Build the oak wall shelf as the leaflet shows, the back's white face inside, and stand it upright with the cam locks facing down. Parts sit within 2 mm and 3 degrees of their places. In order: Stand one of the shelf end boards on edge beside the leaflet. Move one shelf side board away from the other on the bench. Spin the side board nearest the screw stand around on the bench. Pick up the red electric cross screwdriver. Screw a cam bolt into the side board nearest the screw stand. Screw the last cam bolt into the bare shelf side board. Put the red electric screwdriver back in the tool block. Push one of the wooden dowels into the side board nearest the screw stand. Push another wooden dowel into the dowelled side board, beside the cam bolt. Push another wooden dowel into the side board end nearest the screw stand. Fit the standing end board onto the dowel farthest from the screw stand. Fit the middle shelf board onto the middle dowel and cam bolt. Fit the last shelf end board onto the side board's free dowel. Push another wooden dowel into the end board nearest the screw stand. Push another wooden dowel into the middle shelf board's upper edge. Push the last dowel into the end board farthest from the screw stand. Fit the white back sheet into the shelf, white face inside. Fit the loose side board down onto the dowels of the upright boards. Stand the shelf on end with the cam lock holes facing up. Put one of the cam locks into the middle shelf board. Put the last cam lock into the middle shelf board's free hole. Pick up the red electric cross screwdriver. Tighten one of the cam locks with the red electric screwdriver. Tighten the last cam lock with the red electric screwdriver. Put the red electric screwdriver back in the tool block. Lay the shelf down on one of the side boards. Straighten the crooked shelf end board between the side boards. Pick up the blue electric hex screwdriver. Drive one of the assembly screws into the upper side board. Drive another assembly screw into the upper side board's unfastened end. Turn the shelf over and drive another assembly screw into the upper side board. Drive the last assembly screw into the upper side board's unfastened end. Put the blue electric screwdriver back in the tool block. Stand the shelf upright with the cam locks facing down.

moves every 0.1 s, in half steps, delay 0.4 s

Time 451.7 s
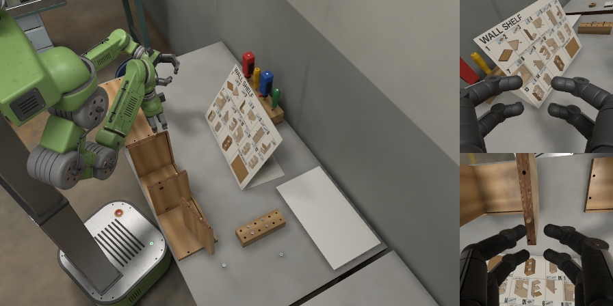C556 R430784479508600496458507591013t518484644i518513643m482513643r482487643e396746412 L441787543582542461448527419031t518523631i518477630m482477631r482522630e342753506

R547488566508516484500 L492460546518508512500
R549492568512518486500 L492460546518506512500
R545496560514516490500 L491456552520506514500e520458534
R534500548516512492500 L489442564524508516500e524446544
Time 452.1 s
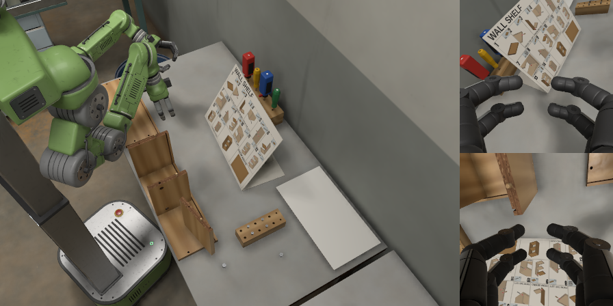C556 R438780490519598491469514594027t518478647i518521646m482521647r482478647e401743425 L438780553575554462440532427031t518523631i518477630m482477631r482522630e346747513

R526502538516510492500 L485432574528510518500e531434552
R526504536518510492500e504514512 L483426578530508520500e533432556
R528504538520510494500 L483426580528506522500
R518504524514508496500 L487434572526506520500
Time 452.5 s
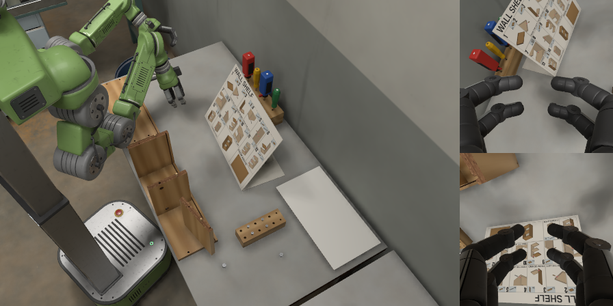C556 R448779504526596495483509598028t518478647i518522647m482522647r482478647e406744438 L436772565567566467433536435031t518523631i518477630m482477631r482522630e350739521

L489444564522506518500
L491456550518504516500
L490462540516504514500
L488460546520506518500
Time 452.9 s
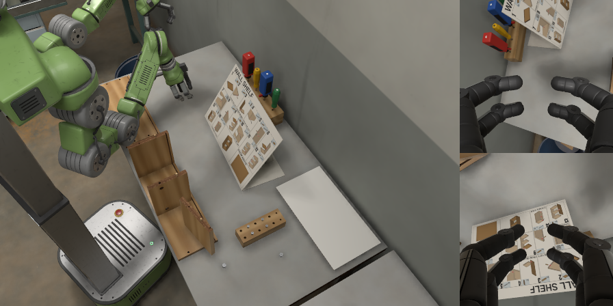C556 R454780513531595505490498600028t518478647i518522647m482522647r482478647e408746442 L433757583555581478424538447031t518523631i518477630m482477631r482522630e356725532

L487454558524506522500
L487460558526508526500
L489472550524510528500
L490486534520510524500
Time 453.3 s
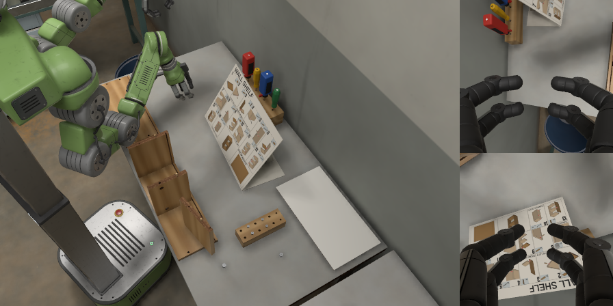C556 R455780513531595506491497600028t518478647i518522647m482522647r482478647e408747442 L430748595544589487418535455031t518523631i518477630m482477631r482522630e361714539

L492500518516510520500
L492516506516512522500
Re502512504 L492526502516514526500
L492536496516516528500
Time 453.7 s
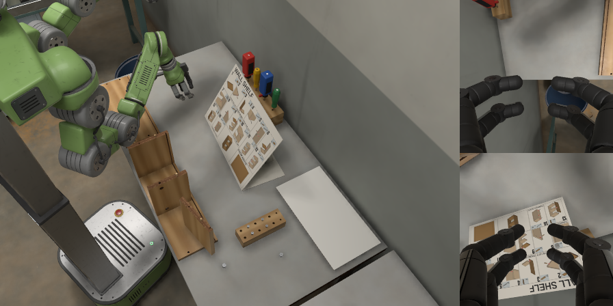C556 R455780513531595506491497600028t518478647i518522647m482522647r482478647e408747442 L427741607526596501409525467031t518523631i518477630m482477631r482522630e367702545

L492540492514516526500
L494538488510514522500
L496532488508512516500
L494536484508512516500
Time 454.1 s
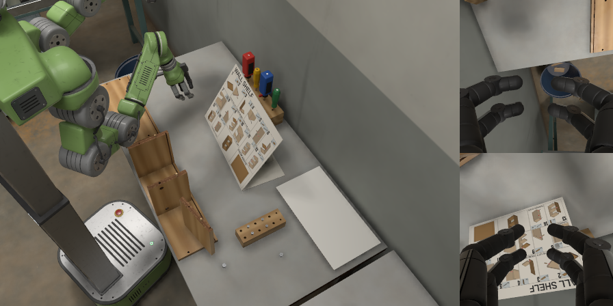C556 R454780513531595506491497600028t518478647i518522647m482522647r482478647e408748442 L425746610510599510403512478031t518523631i518477630m482477631r482522630e372702545

L494538484510512518500
L496526488506508512500
hold
hold
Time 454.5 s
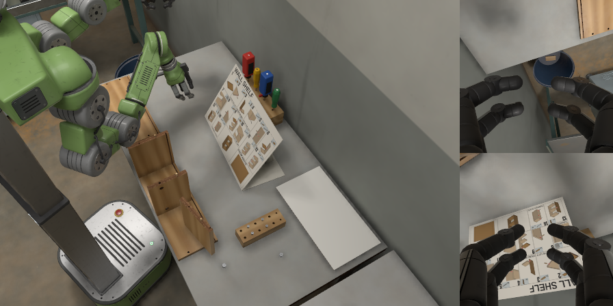C556 R455780513531595506491497600028t518478647i518522647m482522647r482478647e408748442 L424754608496599517401498488031t518523631i518477630m482477631r482522630e375708542

hold
hold
hold
R498498496 L498498496
hold
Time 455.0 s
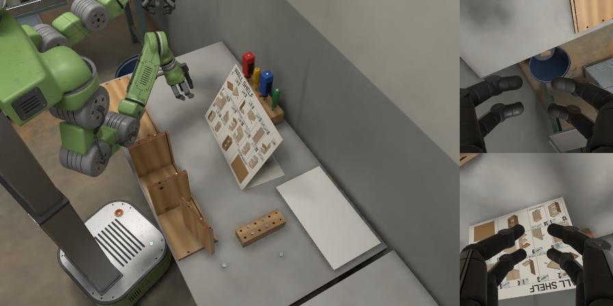C556 R455780513531595506491497600028t518478647i518522647m482522647r482478647e408748442 L423758607490597520401492493031t518523631i518477630m482477631r482522630e377713539

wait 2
Lt500501502i500498502m500498502r500503503
Lt500512511i500488511m500487511r500513511
Lt500529516i500469517m500469516r500531517
Lt500538513i500462513m500462513r500539513
Lt500537504i500468505m500468505r500533505
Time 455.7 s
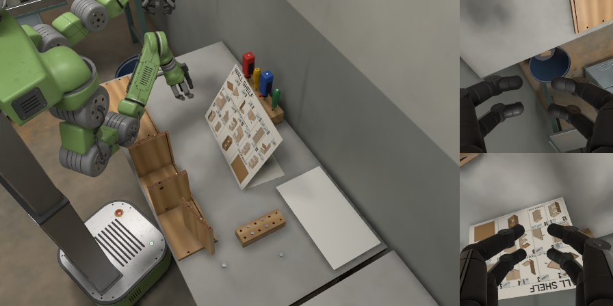C556 R454780513531595506491497600028t518478647i518522647m482522647r482478647e408748442 L423758607490597520401492493031t518523631i518477630m482477631r482522630e377713539

Li500478499m500478499r500522499
Li500488499
Lm500494499
Lr500502500
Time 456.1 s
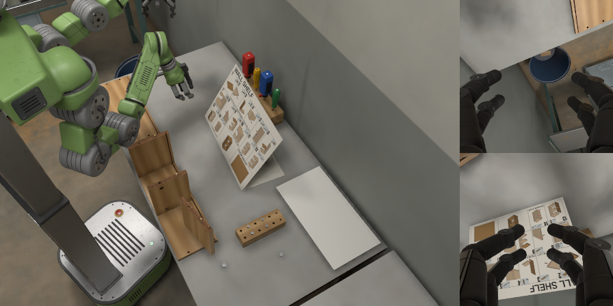C556 R454780513531595506491497600028t518478647i518522647m482522647r482478647e408748442 L423758607490597520401492493100t518558648i518442648m482442648r482558648e377713539

hold
B501496495
B504488484
B507478471
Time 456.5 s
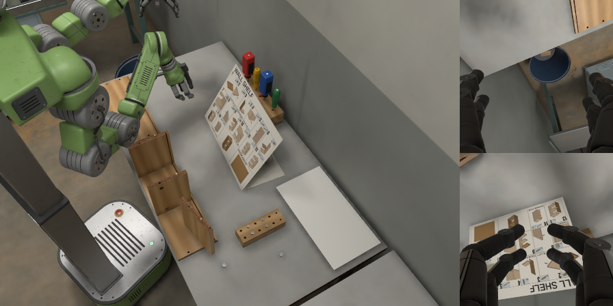C556 R454780513531595506491497600028t518478647i518522647m482522647r482478647e408748442 L423758607490597520401492493126t518574646i518426647m482426646r482573646e377713539

B509469459
B511460449
B512453440
B513448433
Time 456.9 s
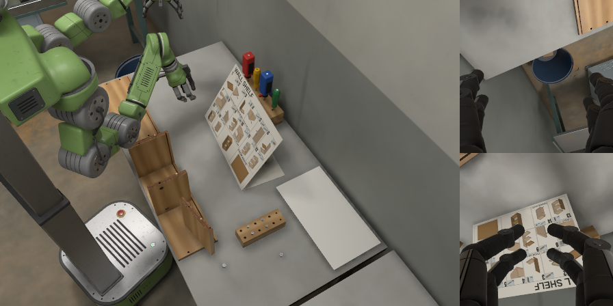C556 R458779509532595505494497600028t518478647i518522647m482522647r482478647e410748440 L430758604492598520400492496126t518574646i518426647m482426646r482574647e381713538

B514444427
B515442423
B515440422
B514441423
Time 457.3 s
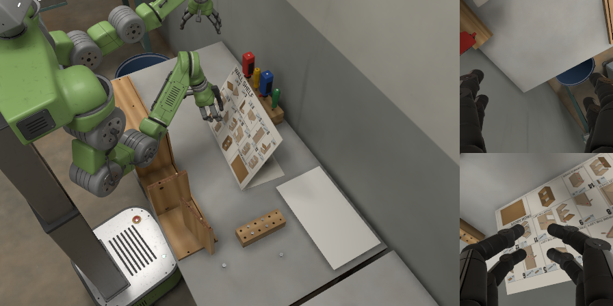C556 R486780481532595500510497599028t518478647i518522647m482522647r482478647e425748423 L474759579494598521401492512126t518574646i518426647m482426646r482574647e410712524

B514443426
B513448431
B512453438
B511459446
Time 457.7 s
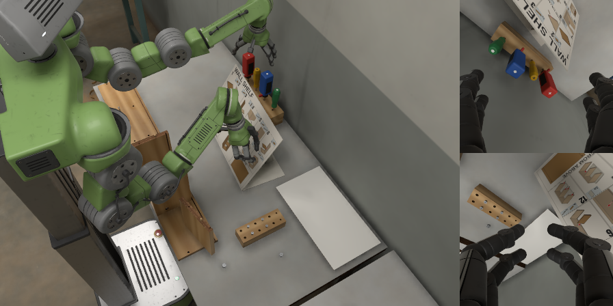C556 R515780435531595492533497595028t518478647i518522647m482522647r482478647e441748393 L525759534499598522406492534126t518574646i518426647m482426646r482574647e450713495

B509467457
B507476469
B504486481
B502495492
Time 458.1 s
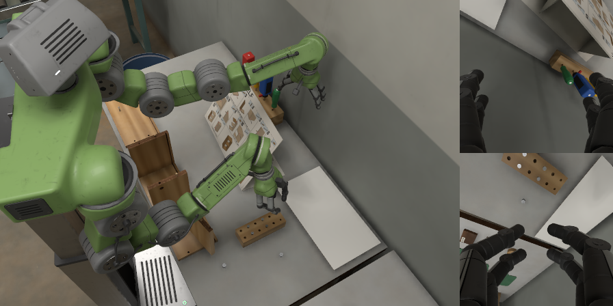C556 R531780390528595487551497586028t518478647i518522647m482522647r482478647e451748363 L560758484504597522415491552126t518574646i518426647m482426646r482574647e480713461

hold
hold
hold
hold
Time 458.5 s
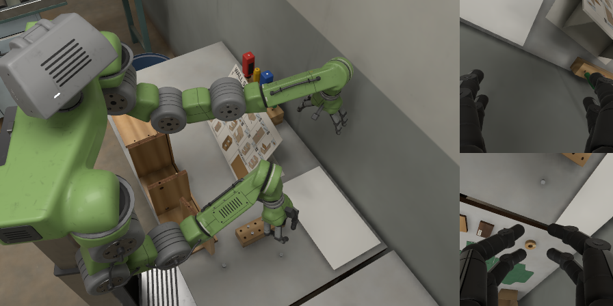C556 R535780371527595485558496582028t518478647i518522647m482522647r482478647e453748348 L572758462506597522420491559126t518574646i518426647m482426646r482574647e492713442

hold
L498498494
R498506498e502508502 L496506498e502506500
R496520502e502522502 L496518502e504518500
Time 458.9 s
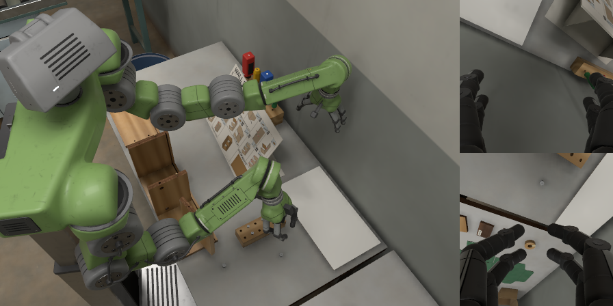C556 R534780373528595484558497582028t518478647i518522647m482522647r482478647e453748348 L571759465506598521420492559126t518574646i518426647m482426646r482574647e492713442

R496534502e504536502 L496534502e504532500
R498544500e502542500 L496544502e502542500
R500552500e502546500 L498552498e502548500
R498552498e502548500 L498550498e502548500
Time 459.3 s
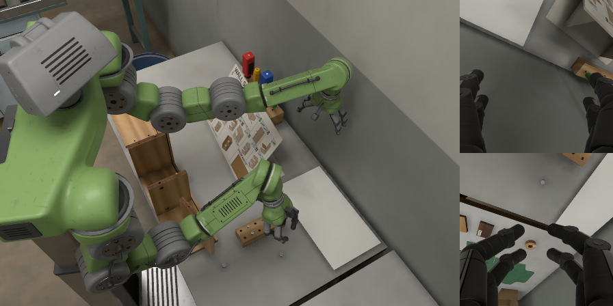C556 R534781372528595484558497582028t518478647i518522647m482522647r482478647e453748348 L571760463506597522420492559126t518574646i518426647m482426646r482574647e492713442

R498544498e502546500 L498544498e502544500
R496542498e502544500 L496542498e502542500
R496542500e502542502 L496540498e502540500
R498540500e504542502 L496540500e504540500
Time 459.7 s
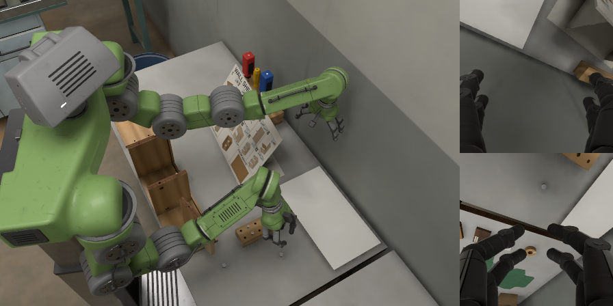C556 R534792372527595484558497582028t518478647i518522647m482522647r482478647e453757348 L571770464506597522420492559126t518574646i518426647m482426646r482574647e492722442

R498540500e504542502 L498538500e504540500
R498540500e504542502 L496540500e504540500
R498540500e504542502 L496540498e502540500
R498540500e504542502 L496540498e502540500
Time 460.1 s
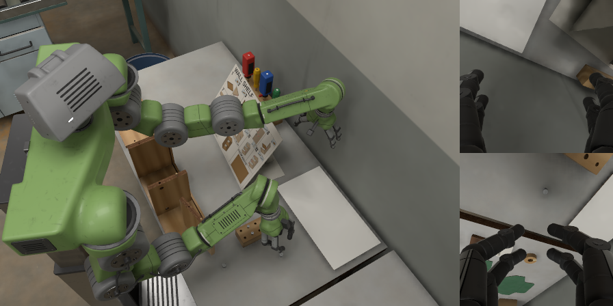C556 R534801372528595484558497582028t518478647i518522647m482522647r482478647e453767348 L571780464506597522420492559126t518574646i518426647m482426646r482574647e492732442

R498536498e504540502 L498534498e504538500
R498524498e506532502 L498522500e504528500
L498510500e506516500
Le504504500
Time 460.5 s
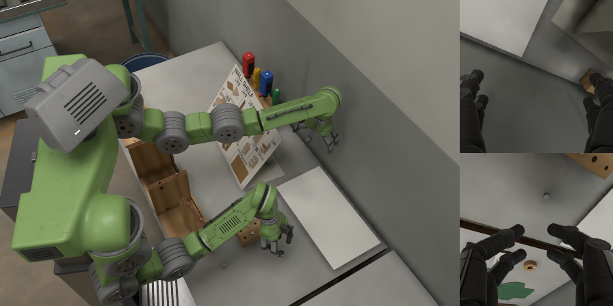C556 R534810372527595484558497582028t518478647i518522647m482522647r482478647e453776348 L571789464506597522420492559126t518574646i518426647m482426646r482574647e492741442

hold
hold
hold
R512506508510502490500 L494504496502502502500t500496500i500503500m500503500r500498500
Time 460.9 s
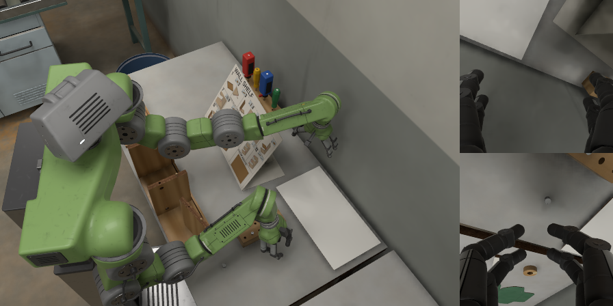C556 R534814372528595484558497582028t518478647i518522647m482522647r482478647e453783348 L572793464506597522420492559126t518574646i518426647m482426646r482574647e492748442

R524514518522504480500 L492510494504504502500t500494500i500505500m500506500r500495500
R530516520526506476500 L490512492506506502500t500494500
R532514520528506476500 L490512492506506502500t500496501i500504500m500505500r500496500
R532514520528504474500 L490510494506504502500t500497500i500504500m500505500r500496500
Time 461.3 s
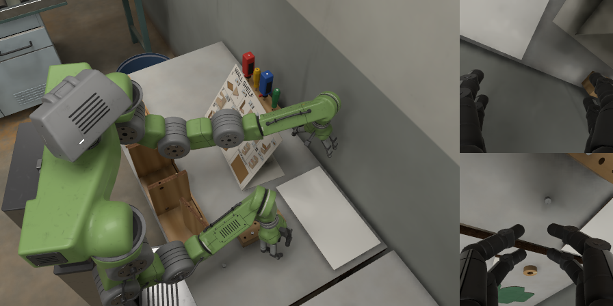C556 R535814372528595485558496581028t518478647i518522647m482522647r482478647e453783348 L571793464506597522420492559126t518574646i518426647m482426646r482574647e492748442

R532516522528504474500 L490512494506504504500i500504500m500505500r500496500
R532516522528504474500 L492510494504504504500t500498500i500504500m500505500r500496500
R532516522528506472500 L492512494504506502500t500497500i500504500m500505500r500496500
R532516522528506472500 L492512494506506502500t500497500m500505500r500496500
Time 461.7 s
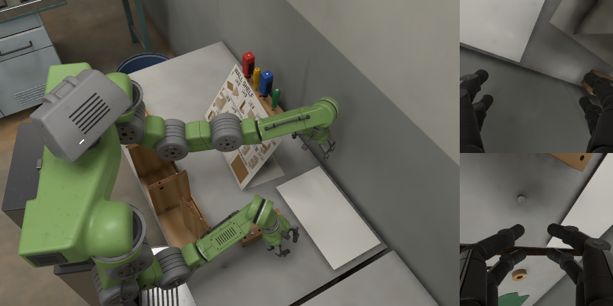C556 R542818377544590501558471576028t518478647i518522647m482522647r482478647e450788345 L570796462505597525422488562119t518567647i518432647m482433647r482568647e491750440

R532518522528504474500 L490510494506504502500t500497500i500503500m500505500r500496500
R532526522528504474500 L490510494506504502500t500497500i500503500m500505500r500496500
R532534522528506474500 L490512494506506504500t500497500i500503500m500505500r500496500
R528544520526506474500 L492510494504506504500t500496500i500503500m500505500r500496500
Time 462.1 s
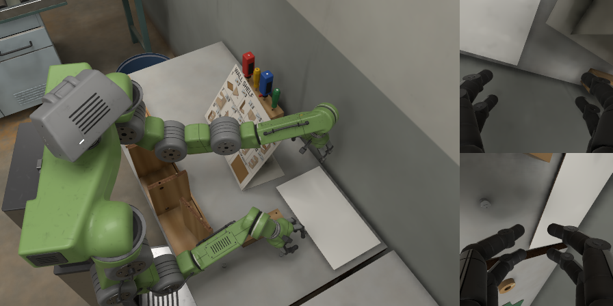C556 R550821382560578516553446565028t518478647i518522647m482522647r482478647e445794343 L569799461504596529425484564110t518563647i518438647m482440647r482562647e490753439

R526548518524504476500 L492510494504504502500t500496500i500503500m500505500r500496500
R524548518522504480500 L492512494506504502500t500497500i500503500m500505500r500496500
R520542514518504482500 L490512494506504502500t500497500i500504500m500505500r500496500
R510526508512502488500 L490510494504506502500t500497500m500505500r500496500
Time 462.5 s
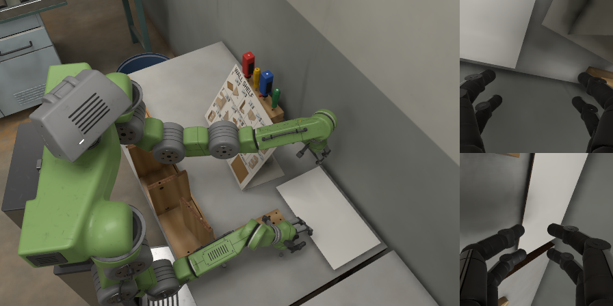C556 R558827387574562527544426550028t518478647i518522647m482522647r482478647e441799341 L567801460503594533428479566102t518559647i518441647m482446647r482558647e489756437

L490510494504506502500t500496500i500504500m500505500r500496500
R498500502 L492510494506504502500t500496500i500504500m500505500r500496500
L492512494506504504500t500496500i500504500m500505500r500496500
L492512494506506504500t500496500i500504500m500505500r500496500
